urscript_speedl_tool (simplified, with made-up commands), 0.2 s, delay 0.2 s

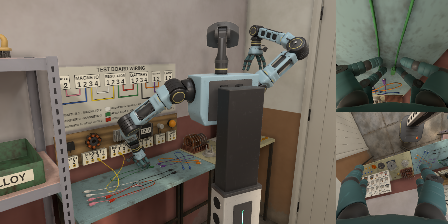R 540 67 1530, 0 100 0, -93 0 -38, 112, tips 19 -66 131, 19 66 131, -19 66 131, -19 -66 131. L -160 681 1439, 27 94 23, -64 0 76, 29, tips 19 23 109, 19 -23 109, -19 -18 131, -19 18 131. Base. Camera 692, 0 22 98, 100 1 0

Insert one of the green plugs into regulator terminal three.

right: speedl(in_tool([0.000, 0.000, 0.000, 0.00, 0.00, 0.00]), a=5)
right: rq_move(0)
right: set_thumb([0.000, 0.000, 0.000])
right: set_index([0.000, 0.000, 0.000])
right: set_middle([0.000, 0.000, 0.000])
right: set_ring([0.000, 0.000, 0.000])
left: speedl(in_tool([-0.008, 0.006, 0.001, 0.00, 0.00, 0.00]), a=5)
left: rq_move(187)
left: set_thumb([0.000, 0.000, 0.000])
left: set_index([0.000, 0.000, 0.000])
left: set_middle([0.000, 0.000, 0.000])
left: set_ring([0.000, 0.000, 0.000])
set_base([0.000, 0.000, 0.00])
